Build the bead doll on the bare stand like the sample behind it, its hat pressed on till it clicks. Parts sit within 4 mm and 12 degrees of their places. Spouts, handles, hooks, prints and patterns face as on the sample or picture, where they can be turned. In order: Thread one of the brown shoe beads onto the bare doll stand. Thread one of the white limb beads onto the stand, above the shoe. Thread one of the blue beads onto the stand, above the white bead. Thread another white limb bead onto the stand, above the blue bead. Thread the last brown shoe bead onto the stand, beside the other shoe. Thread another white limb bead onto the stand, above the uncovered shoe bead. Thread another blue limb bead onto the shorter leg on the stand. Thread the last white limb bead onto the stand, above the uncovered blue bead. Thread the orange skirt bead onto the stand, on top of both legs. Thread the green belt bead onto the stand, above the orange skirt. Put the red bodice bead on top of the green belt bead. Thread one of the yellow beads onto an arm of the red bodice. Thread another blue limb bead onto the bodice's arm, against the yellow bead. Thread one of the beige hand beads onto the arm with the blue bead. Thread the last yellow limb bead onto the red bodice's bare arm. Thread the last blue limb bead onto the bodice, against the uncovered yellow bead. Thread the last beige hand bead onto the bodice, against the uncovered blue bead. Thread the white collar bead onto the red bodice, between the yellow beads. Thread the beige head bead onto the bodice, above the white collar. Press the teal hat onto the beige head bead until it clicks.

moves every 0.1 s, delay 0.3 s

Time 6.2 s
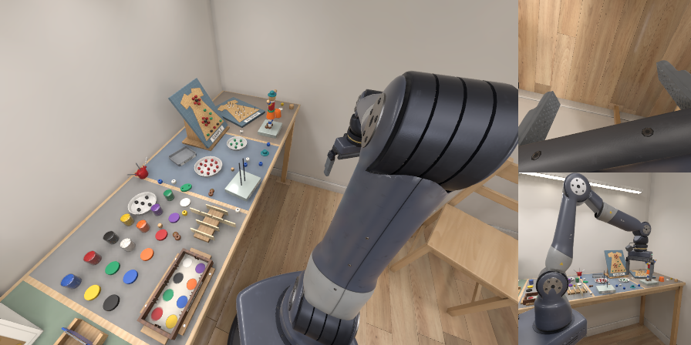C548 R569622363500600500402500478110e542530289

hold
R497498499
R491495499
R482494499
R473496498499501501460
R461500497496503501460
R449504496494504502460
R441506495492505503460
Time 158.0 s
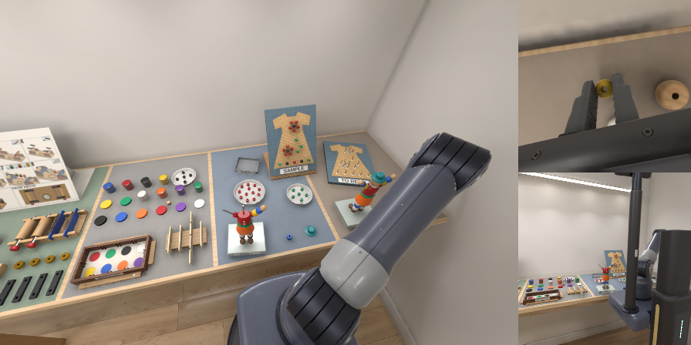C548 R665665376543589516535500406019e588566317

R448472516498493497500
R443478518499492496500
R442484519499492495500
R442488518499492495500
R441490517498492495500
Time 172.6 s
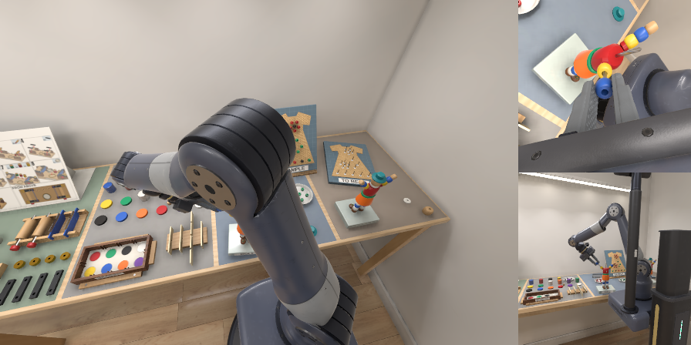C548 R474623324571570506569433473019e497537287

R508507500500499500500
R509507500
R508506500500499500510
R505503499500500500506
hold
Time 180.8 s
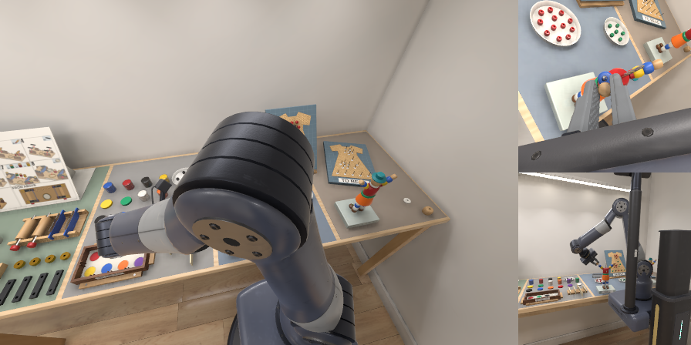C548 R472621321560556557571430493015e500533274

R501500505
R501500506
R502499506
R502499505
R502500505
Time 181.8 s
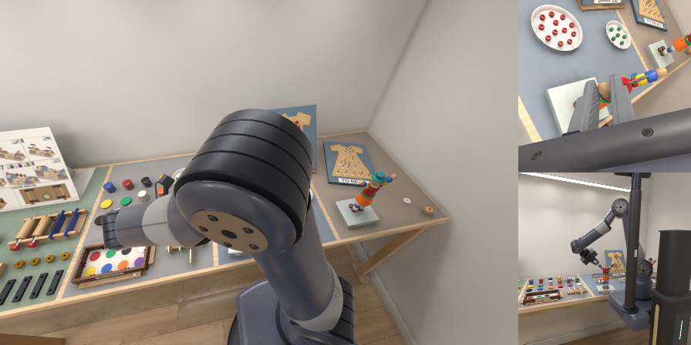C548 R473622325560556557571430493015e500533276

R505503500
hold
hold
hold
R502500500
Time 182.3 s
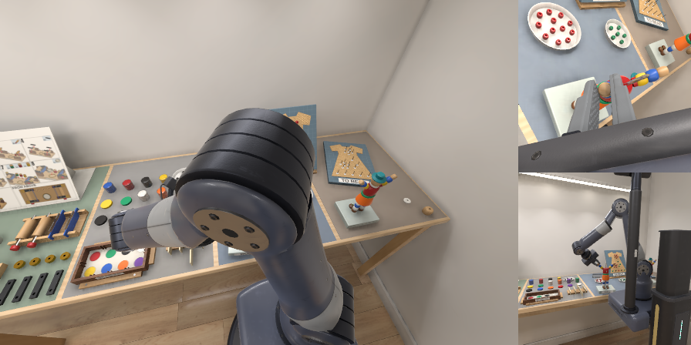C548 R475623325560556557571430493015e500533276

R502501501
hold
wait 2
R502500500500500500510
R502500500500500500506
hold
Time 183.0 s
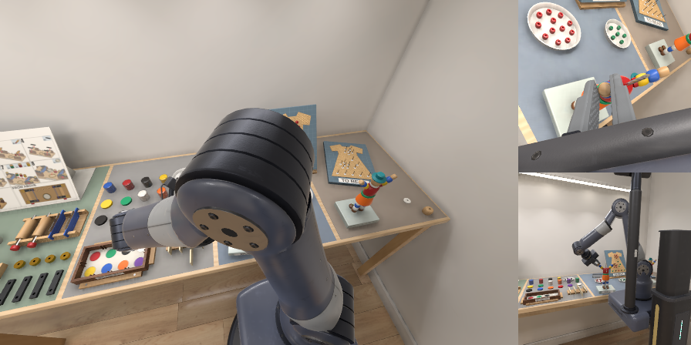C548 R475624325560556557571430493015e500533276

hold
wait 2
R497496498
R492490496
R486484493500500501500
R485478493500500501521
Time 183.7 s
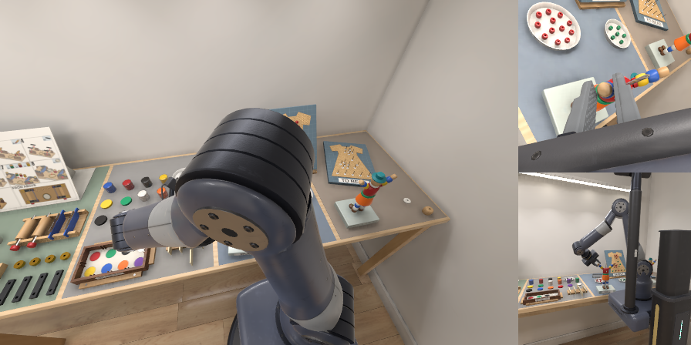C548 R474623325560556557571430493021e500533276

R500469499501501502500
R520463508501503503500
R540470516501504505500
R551484521502505507500
R558493524503507509500
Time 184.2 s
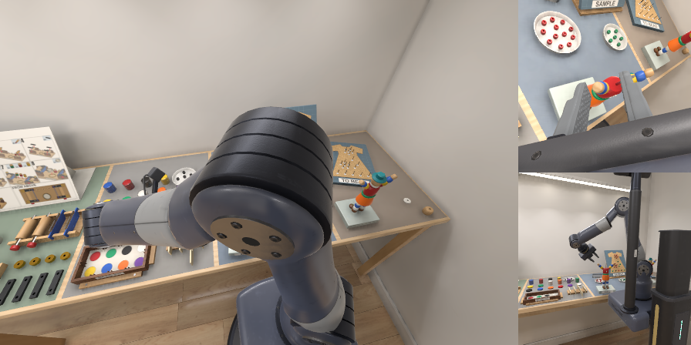C548 R473609324560557556573432491042e509530273

R559499524503508509500
R559502524503508509500
R559503523503508509500
R559503522503508508500
R560504521503508508500
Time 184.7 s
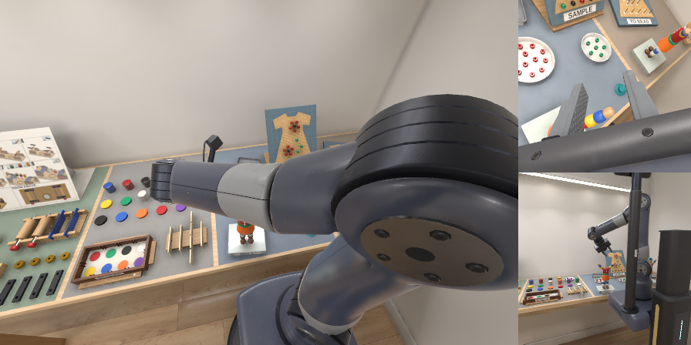C548 R503605338557564551581445479042e532526267

R560504520503509508500
R560503520502509508500
R560503519502509508500
R561504518503509508500
R561504517503509508500
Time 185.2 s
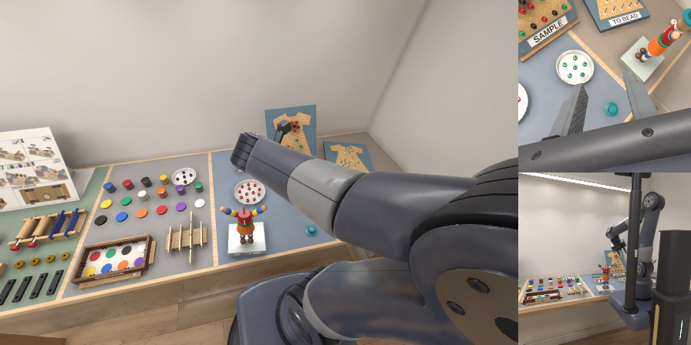C548 R535607350554571545584460464042e539527256

R560503515502509507500
R561503514502510507500
R561504514502510507500
R562504513502510507500
R563504512502510506500
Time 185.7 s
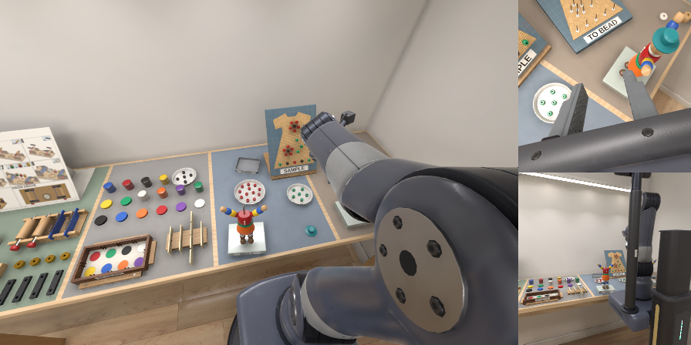C548 R568609360550578538581474448042e532527260

R563504510501510506500
R563504509501510506500
R562504509501511506500
R563504508501511506500
R562508506501510506500
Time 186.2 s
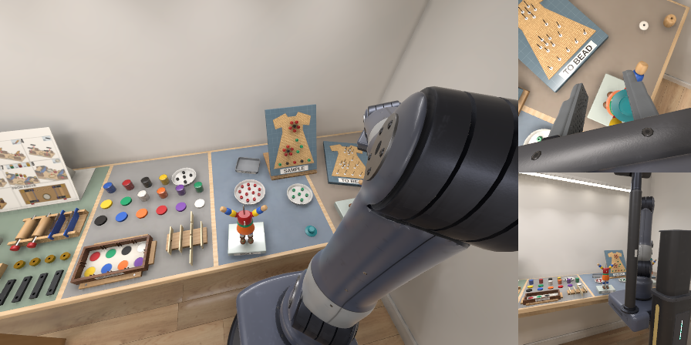C548 R602611366545584531573485433042e539527278

R562513505501511506500
R557522505501511505500
R552533504501511505500
R543545503501511505500
R534553502501511505500
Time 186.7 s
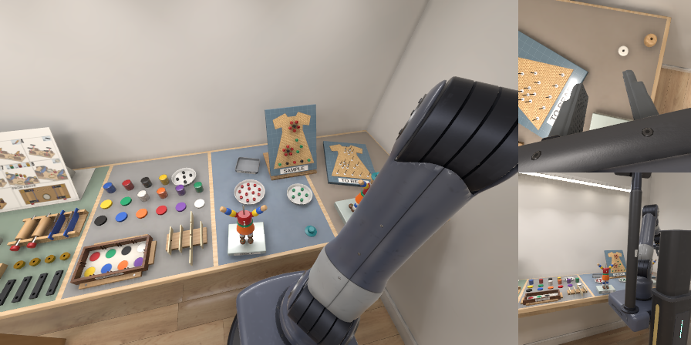C548 R635617370541588523559494419042e559535296

R524557502500511504500
R516560501500511504500
R510560500500509503500
R507555500500506502500
R503546500500503501500
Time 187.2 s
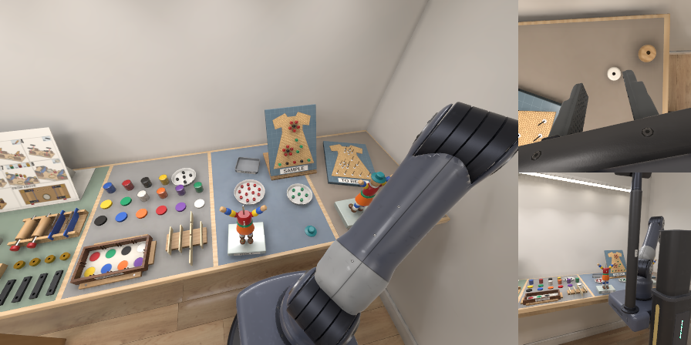C548 R652646371536592515541499409042e578551310

R501535499
R499524499501501500500
R499516499
R499507500
hold
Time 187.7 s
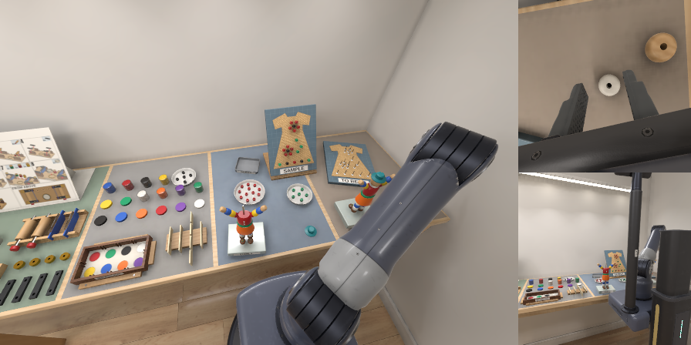C548 R654670371535593513535500406042e586563316

R499499500
hold
hold
hold
R499499499
R498499499
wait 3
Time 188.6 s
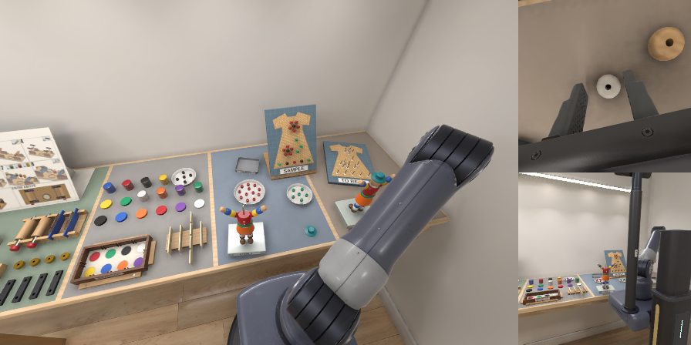C548 R654672371535593513535501406042e586564317

R501502500
R502506499500500500496
R501507499
R500506499
R500503499
R500501499
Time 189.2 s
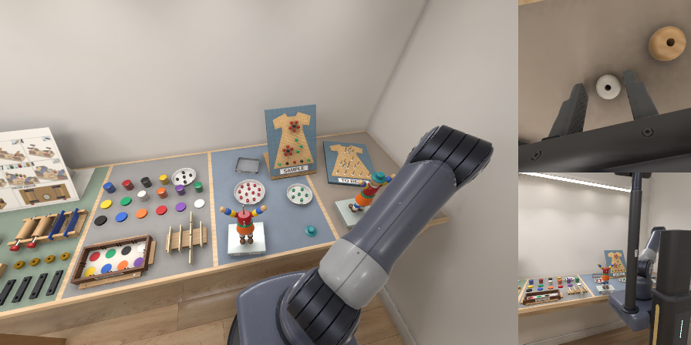C548 R655674371534593513535501406038e587565317

hold
R499499500500500500481
hold
hold
hold
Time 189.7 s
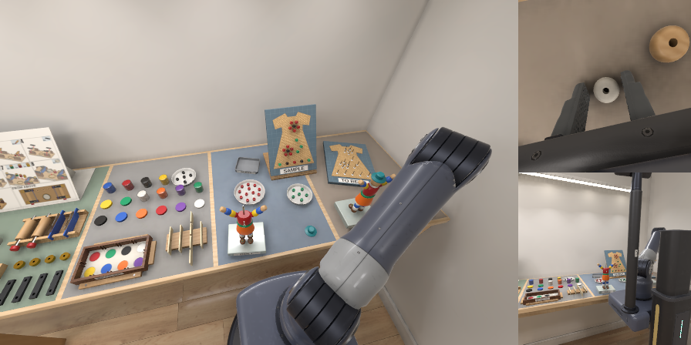C548 R655675371535593513535501406038e587566318

hold
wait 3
R499493499
R499485499
R499476500
R498468500
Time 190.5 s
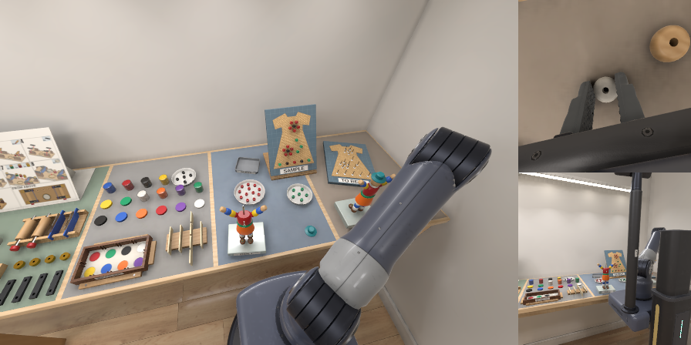C548 R655675371534593513535500406025e587565317

R493455500
R488447501
R480444503499501500500
R471445504
R461451505500501500500
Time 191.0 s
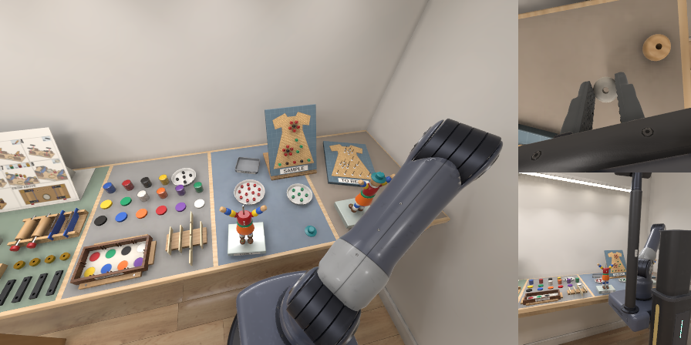C548 R653657371535593514535501406025e580554312

R452460505
R445472506
R440481507500501501500
R437488507
R437492506
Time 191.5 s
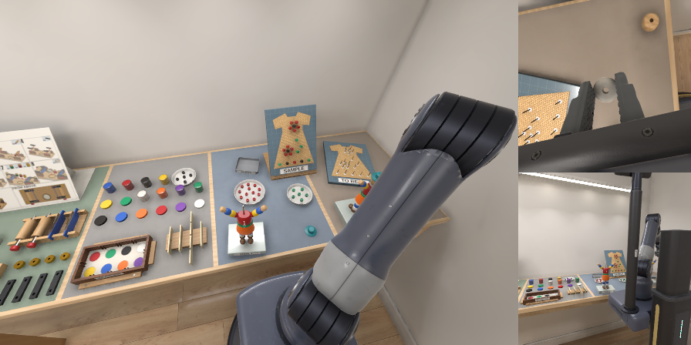C548 R633631374535593513534500406025e562540304

R438494503500501501500
R438494500
R436493498500501500500
R437493495
R437493491500501501500
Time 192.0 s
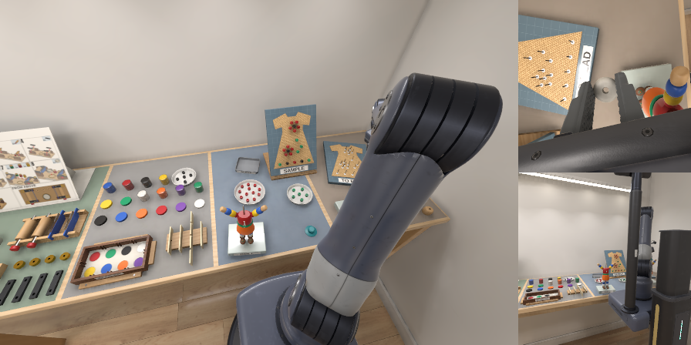C548 R598625376535593512532501405025e545533297

R438493488
R439493485499501501500
R439493483
R441493480500501501500
R441493476
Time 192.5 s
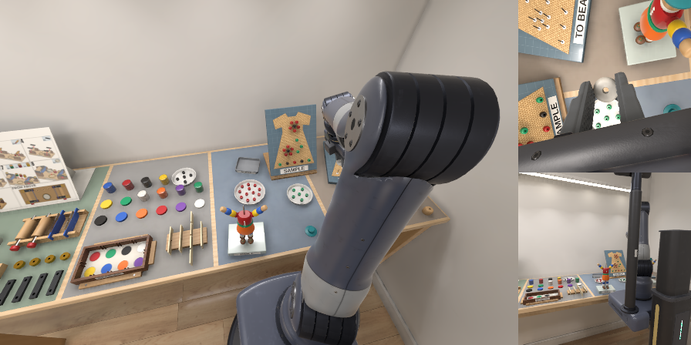C548 R563621371536593512530501405025e534529286

R443493473
R444493471499501501500
R446494469
R447494466
R448494465500501501500
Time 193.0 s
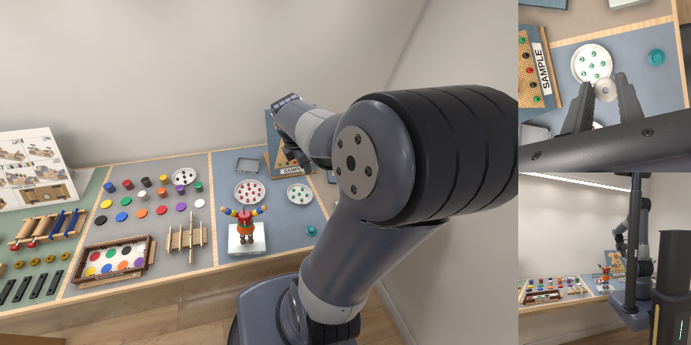C548 R531617357536593512529501404025e531527275

R448495464
R449497464499501502500
R452498466
R461501472
R471505479
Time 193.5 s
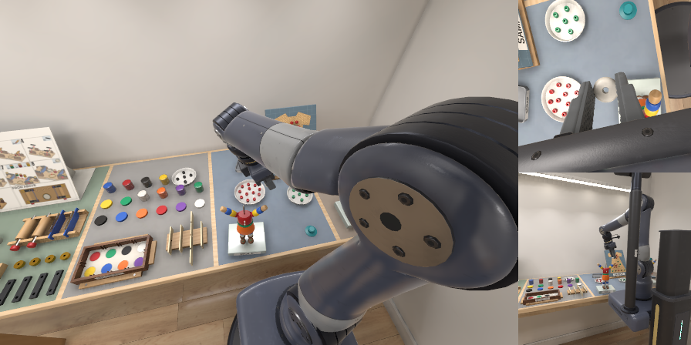C548 R503613338536593512528501404025e531527269

R481508487
R489510493
R497507497
R500502499500500500500
hold
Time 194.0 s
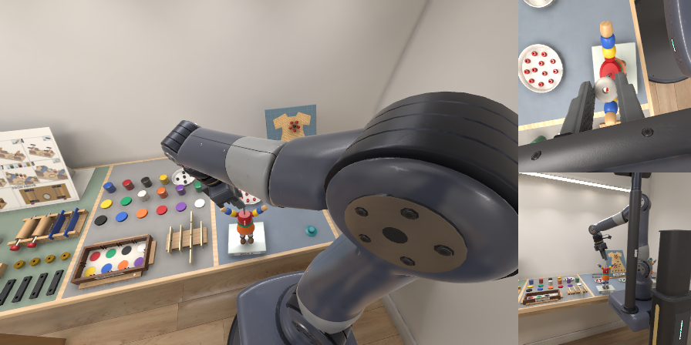C548 R486616325535593511527501404025e527527271

hold
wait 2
R501500501
R502500501
R502500501
hold
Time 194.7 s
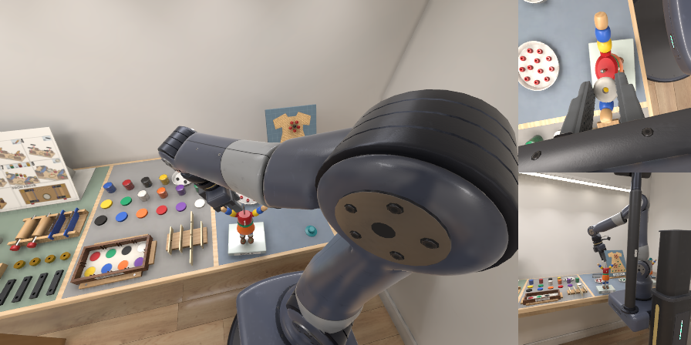C548 R485617325535593510527501404025e527527272

hold
R506500501
R512500502500501500500
R512500502
R509501502
R505502501
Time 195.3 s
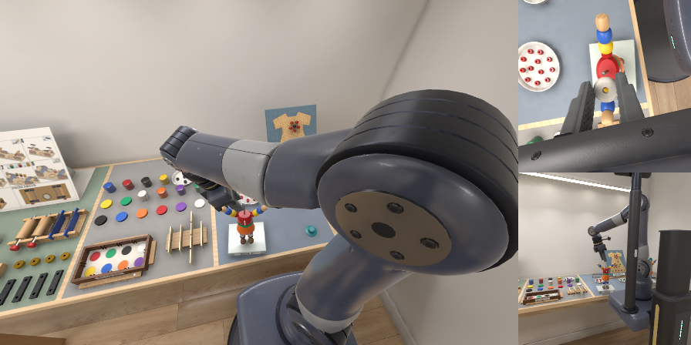C548 R487617325535593510527501404025e528527271

R502504500
R501507500
R501509500
R501510500
R500512500
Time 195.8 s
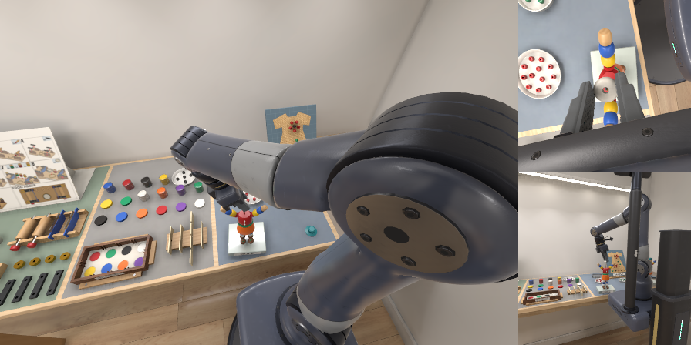C548 R490619326535593510526501403025e528527271

R500514500
R501515500
R501513500
R500510500500500500510
R501505499500500500508
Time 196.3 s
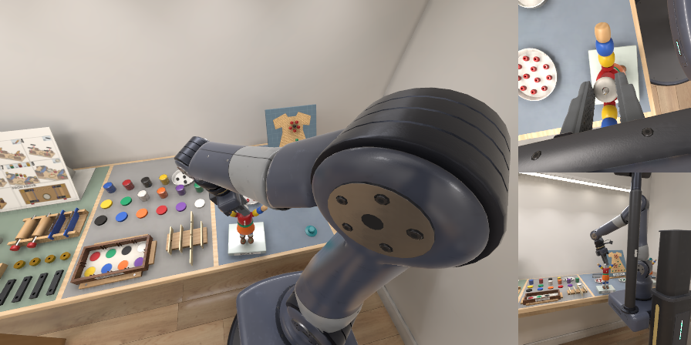C548 R490626326535593510526501403025e525527273

R501501500
hold
hold
hold
R500494499
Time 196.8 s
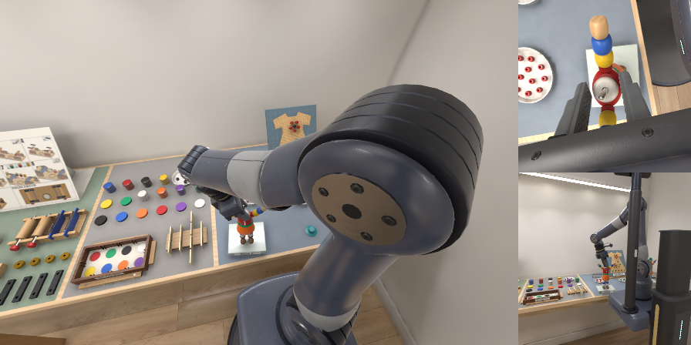C548 R490629326535593510526501403033e524527275

R498486499
R497477499
R499470499500501500515
R514466499
R531466500
R548475500500501499500
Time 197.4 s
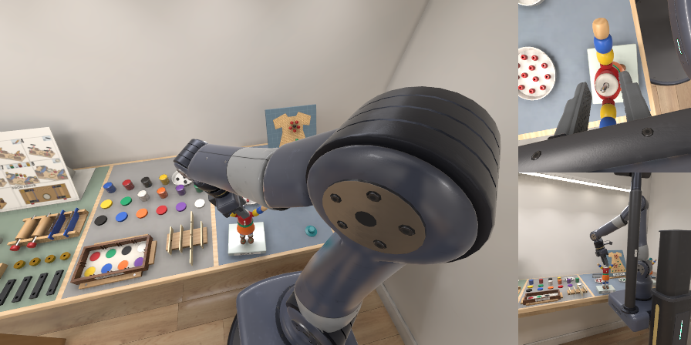C548 R489622325535593510526501403034e528527271

R559488499
R563498499
R564502500500501498500
R563504500
R564506501501501498500
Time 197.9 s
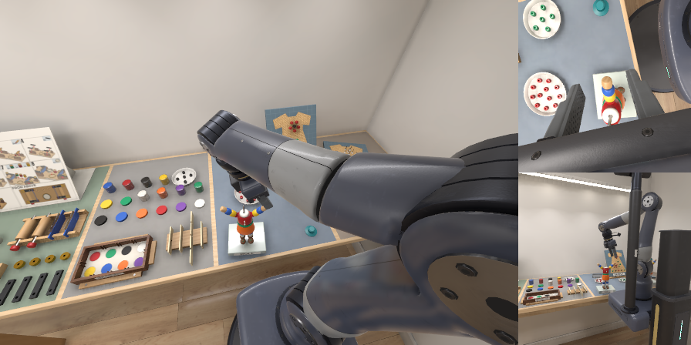C548 R512609326536593509524501403048e542528255

R565506502501501498500
R563506504500501498500
R563506506500501498500
R563507507500501498500
R564507508
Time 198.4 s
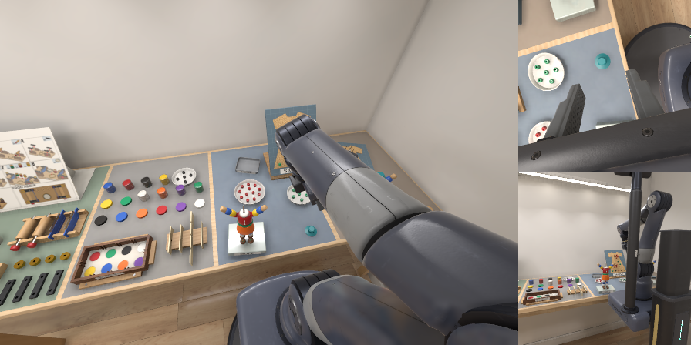C548 R547611327537592509522500403048e535530243

R564506509501501498500
R564506510
R564506512500501498500
R563506513500501498500
R564507514500501498500
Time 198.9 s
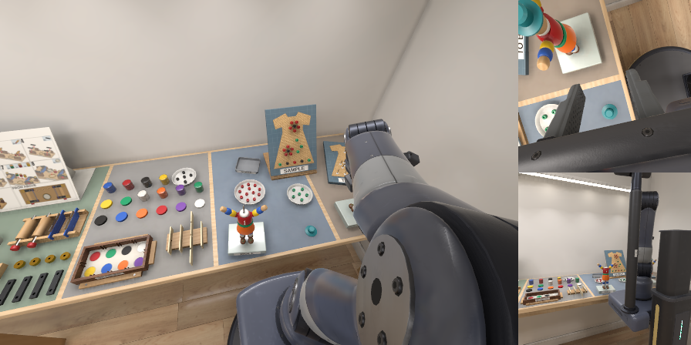C548 R581615332539592509520500402048e528527257

R562507515500501498500
R562507517501501498500
R561507519501501498500
R562507520500501498500
R560510520500501498500
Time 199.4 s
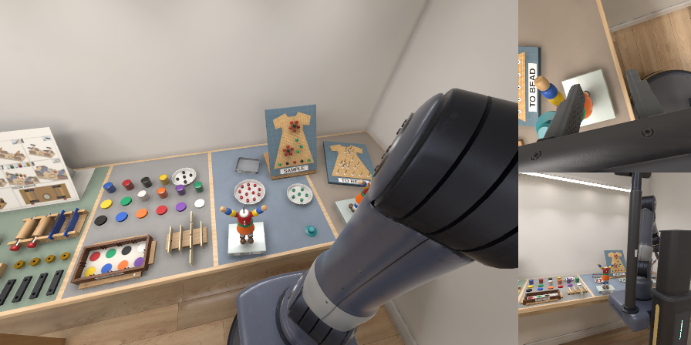C548 R615618340541591508519500402048e543528278

R559515520
R555524519501501499500
R551534517501501498500
R542545515500501498500
R533552512500501498500
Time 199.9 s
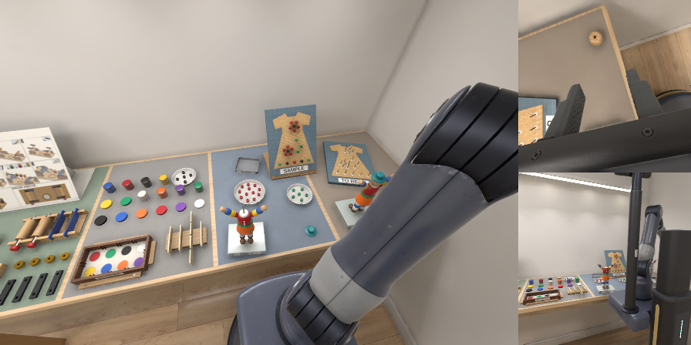C548 R647624350542590507517500401048e566538296

R523555509
R515556506
R507548503
R502537502
R500526501
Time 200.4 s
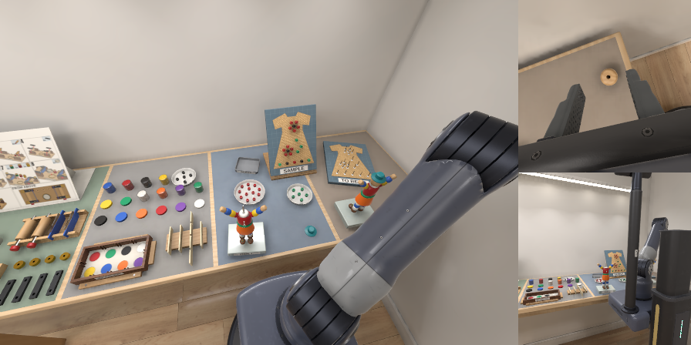C548 R666650357544589506515500401048e584555308

R499517500
R499509500
hold
hold
hold
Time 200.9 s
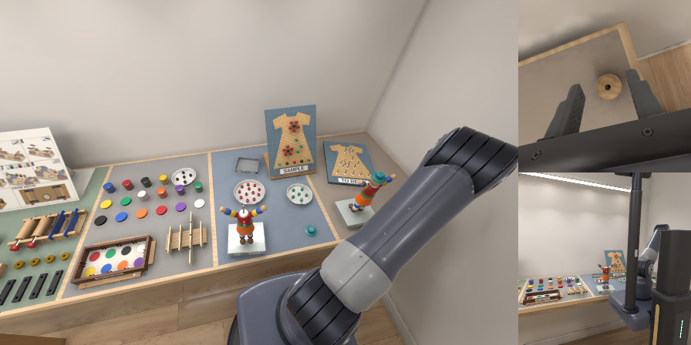C548 R667666358544589507515500401048e589561311

hold
R499499499
R498499498
hold
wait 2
R499506500
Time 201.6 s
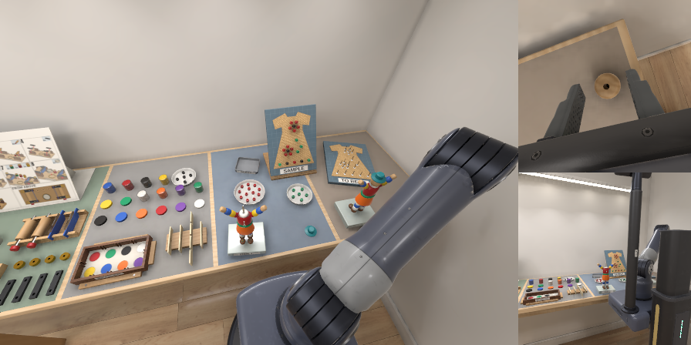C548 R667666357545589507515500401048e589561311

R499513500501501500496
R499516500
R500514500
R500508500
hold
R499499499
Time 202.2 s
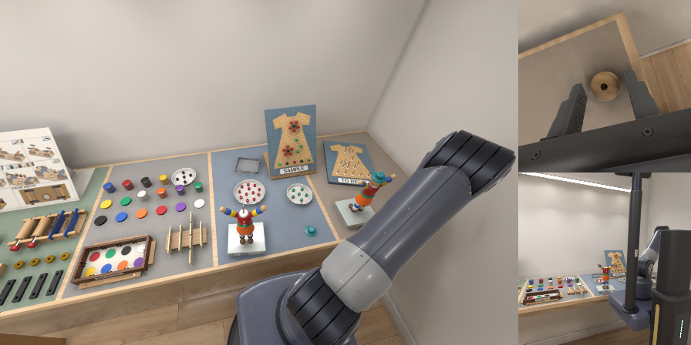C548 R667673358544589507514501401044e591564312

R499499499500500500478
hold
hold
hold
hold
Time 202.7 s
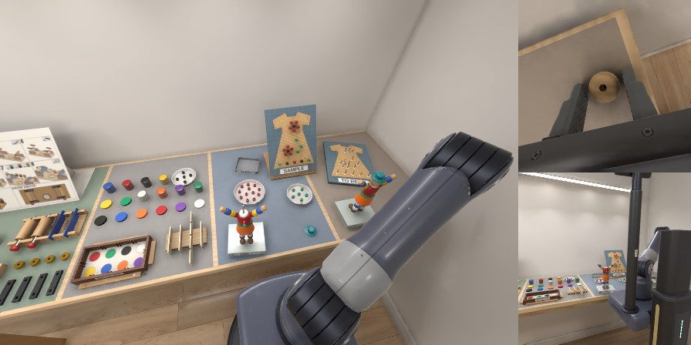C548 R667674357544589507514501401032e591565313

hold
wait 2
R499493500
R499484500
R498475499
R497467499
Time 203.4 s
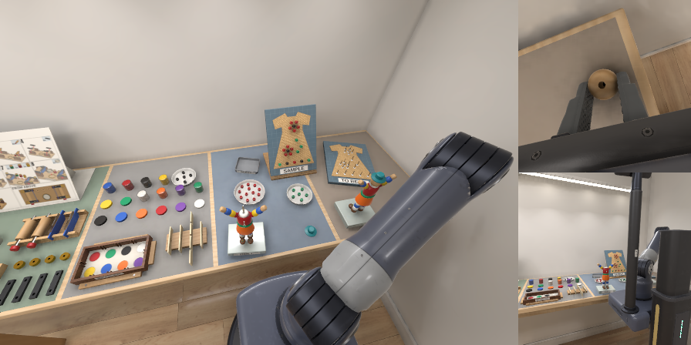C548 R666673357544589507514501401029e590564312

R493454498
R488444496
R479442492500501500500
R470444490
R460453487500501500500
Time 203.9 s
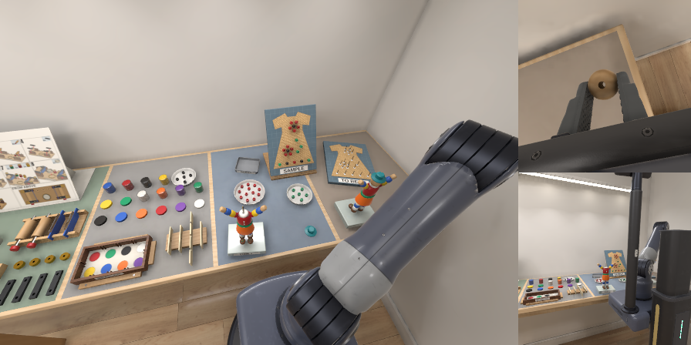C548 R664651357545589507514501401029e582552307

R451461484
R445473482499501500500
R441483481
R439490481500501501500
R438493481500502501500
